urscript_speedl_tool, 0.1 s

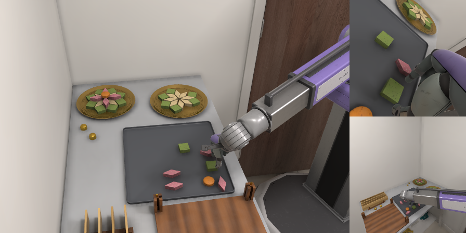R 156 875 890, 0 100 0, -14 0 99, 24, tips 15 17 122, 15 77 123, 6 36 87, -9 32 78, -18 32 69. Camera 1753, 1 61 79, 100 -2 0

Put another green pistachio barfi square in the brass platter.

speedl(in_tool([0.000, 0.000, 0.000, 0.00, 0.00, 0.00]), a=5)
rq_move(189)
set_thumb([0.000, 0.000, 0.000])
set_index([0.000, 0.000, 0.000])
set_middle([0.000, 0.000, 0.000])
set_ring([0.000, 0.000, 0.000])
set_little([0.000, 0.000, 0.000])
